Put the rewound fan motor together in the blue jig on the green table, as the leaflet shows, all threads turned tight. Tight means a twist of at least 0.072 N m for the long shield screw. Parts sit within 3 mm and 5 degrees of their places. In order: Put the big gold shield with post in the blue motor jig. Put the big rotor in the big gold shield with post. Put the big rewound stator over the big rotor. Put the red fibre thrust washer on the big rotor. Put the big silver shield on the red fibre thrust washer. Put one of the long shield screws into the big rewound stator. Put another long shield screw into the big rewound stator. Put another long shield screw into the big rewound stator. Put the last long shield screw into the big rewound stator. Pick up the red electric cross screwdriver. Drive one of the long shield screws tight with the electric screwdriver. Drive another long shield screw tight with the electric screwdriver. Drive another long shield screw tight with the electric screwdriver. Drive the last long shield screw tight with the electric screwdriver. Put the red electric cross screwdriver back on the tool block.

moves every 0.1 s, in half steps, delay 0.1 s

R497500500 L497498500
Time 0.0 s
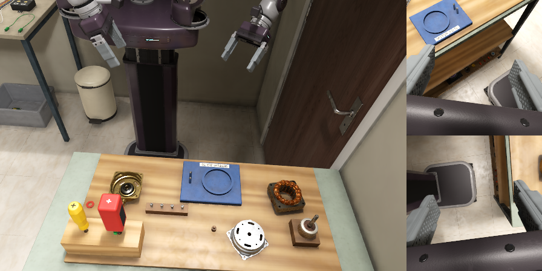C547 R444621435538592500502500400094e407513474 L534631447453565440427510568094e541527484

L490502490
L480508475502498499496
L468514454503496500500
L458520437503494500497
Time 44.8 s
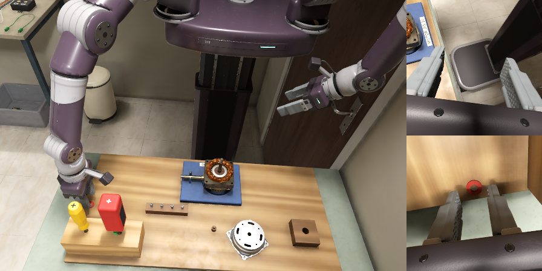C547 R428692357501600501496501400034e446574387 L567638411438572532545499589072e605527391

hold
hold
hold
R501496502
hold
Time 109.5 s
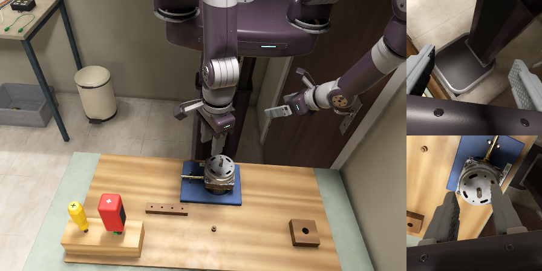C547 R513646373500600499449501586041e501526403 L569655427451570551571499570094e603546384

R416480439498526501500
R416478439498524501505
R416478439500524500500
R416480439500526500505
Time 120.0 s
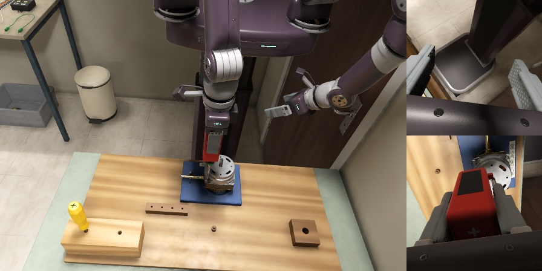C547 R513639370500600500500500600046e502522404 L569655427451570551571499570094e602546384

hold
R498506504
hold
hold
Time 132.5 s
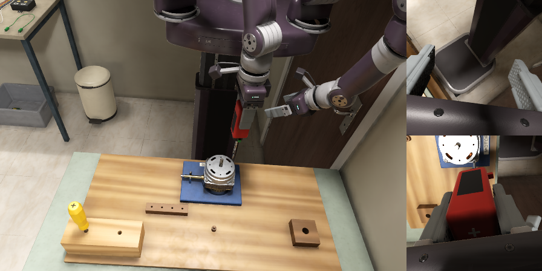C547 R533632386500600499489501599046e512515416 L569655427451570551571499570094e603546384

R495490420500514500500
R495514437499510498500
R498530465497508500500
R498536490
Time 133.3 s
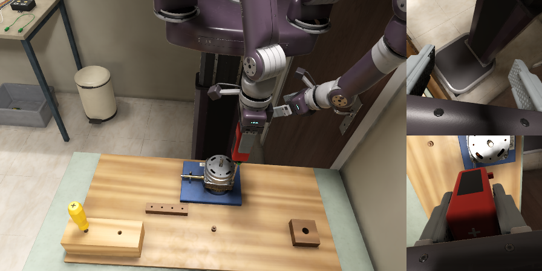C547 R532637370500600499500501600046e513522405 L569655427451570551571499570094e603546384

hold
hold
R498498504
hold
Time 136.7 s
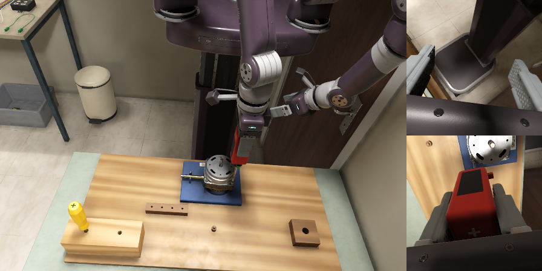C547 R532640369501600500500500600046e513525404 L569655427451570551571499570094e602546384

hold
hold
hold
hold
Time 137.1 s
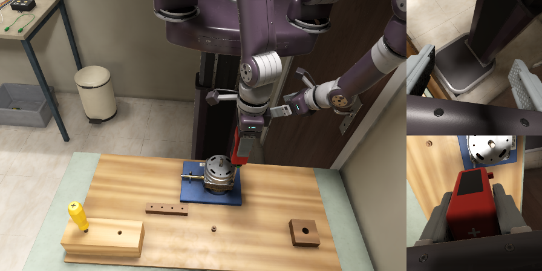C547 R532640369501600500500500600046e513525404 L569655427451570551571499570094e602546384

hold
hold
R498508504
hold
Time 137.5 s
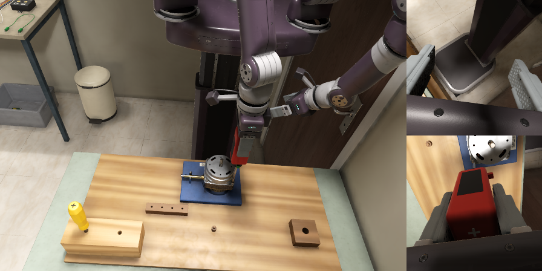C547 R532640369501600500500500600046e513525403 L569655427451570551571499570094e602546384

hold
R497506502
hold
R497506502
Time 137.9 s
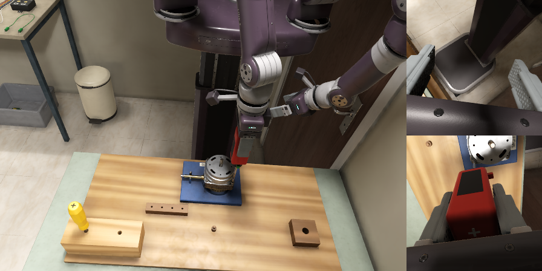C547 R532640369501600500500500600046e513525403 L569655427451570551571499570094e602546384

hold
R498508504
hold
R497506502
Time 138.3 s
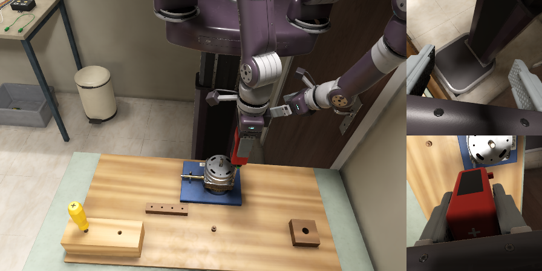C547 R532640369501600499500501600046e513525403 L569655427451570551571499570094e602546384

R497506502
hold
hold
R498508504
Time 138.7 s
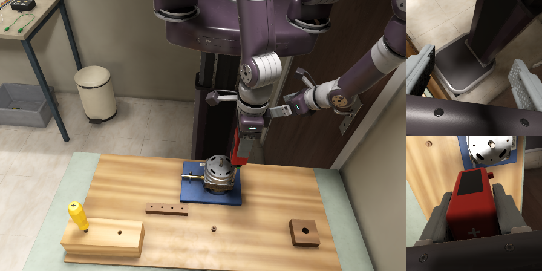C547 R532640369501600500500500600046e513525403 L569655427451570551571499570094e602546384

hold
hold
R497506502
hold
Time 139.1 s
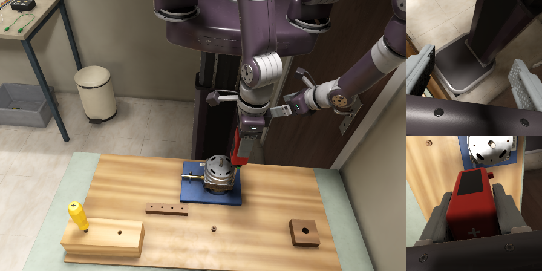C547 R532640369500600500499500600046e513525403 L569655427451570551571499570094e602546384

hold
R495508503
hold
hold
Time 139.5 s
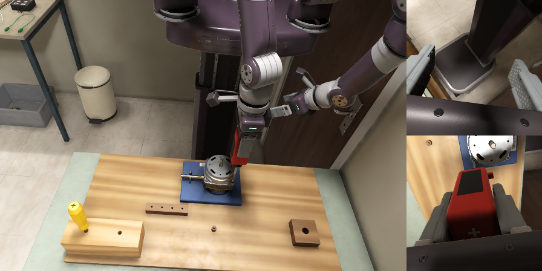C547 R532640369501600500498500600046e513525403 L569655427451570551571499570094e602546384

R495506503
hold
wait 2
R498504504500494500500
R498500504500486500500
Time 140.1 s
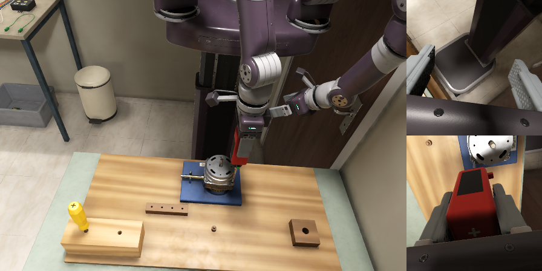C547 R532640369501600500499500600046e513525403 L569655427451570551571499570094e602546384

R497498502500484500500
R497492502500488500500
R498474504
R496454505
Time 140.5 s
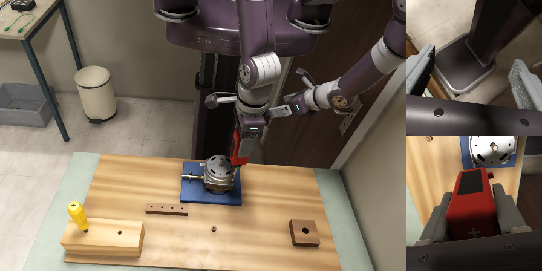C547 R532640369501600500489500599046e513525404 L569655427451570551571499570094e602546384

R481442508498504501500
R463444516500508500500
R439466531500514500500
R424490548500518500500
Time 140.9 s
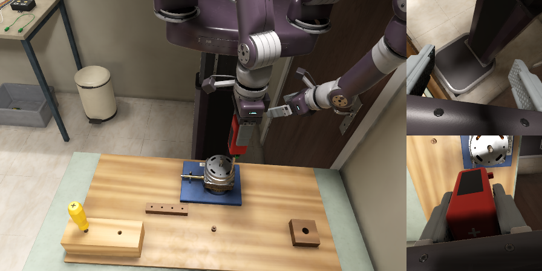C547 R528629371501600499491501600046e508516409 L569655427451570551571499570094e603546384

R436500569501514502500
R457502579
R477514565
R490530541
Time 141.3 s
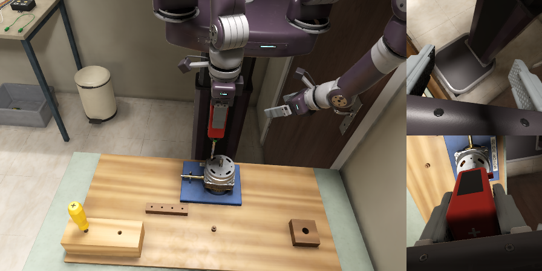C547 R515629384501600499501501600046e501511416 L569655427451570551571499570094e603546384

R497536520
R499534506
R500520503
hold
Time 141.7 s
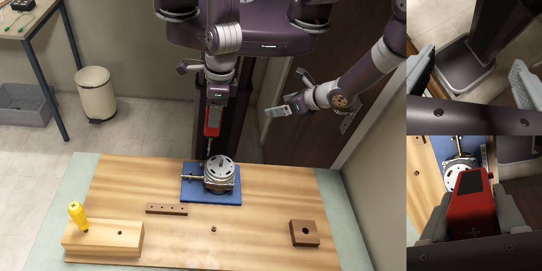C547 R514636389500600500500500600046e503515414 L569655427451570551571499570094e602546384

hold
hold
hold
hold
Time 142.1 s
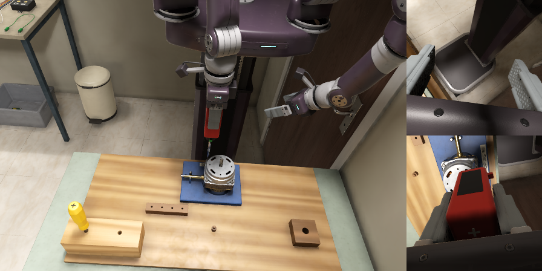C547 R514637389500600499500501600046e503515414 L569655427451571551571499570094e603546384

hold
hold
R500498503499500498500
R501502504499502498500
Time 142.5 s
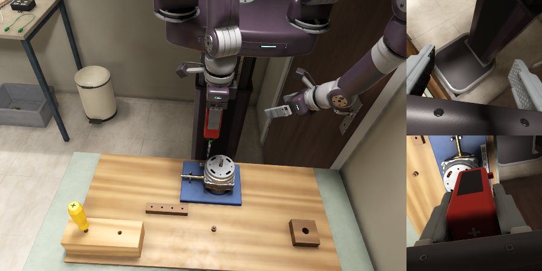C547 R514637389500600499501501600046e503515414 L569655427451570551571499570094e602546384

R501506504
R501506504
R500506503
R498506501
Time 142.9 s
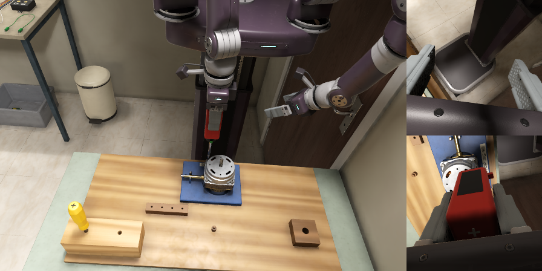C547 R514639389501600499501501600046e504516413 L569655427451570551571499570094e602546384

R500508503499500498500
hold
R500506503
hold
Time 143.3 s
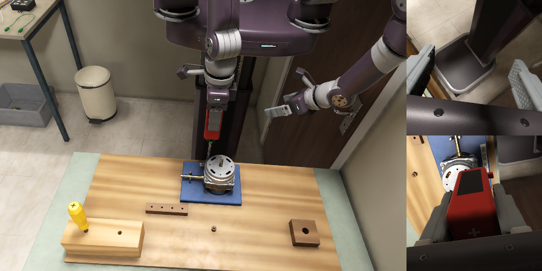C547 R514639390501600499501501600046e504516413 L569655427451571551571499570094e602546384

hold
hold
hold
R497504502
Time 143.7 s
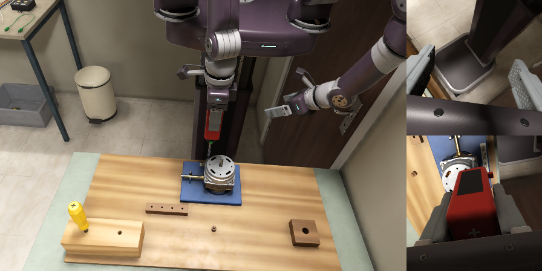C547 R514639389501600499501501600047e504517413 L569655427451570551571499570094e602546384

hold
R498506501
hold
hold
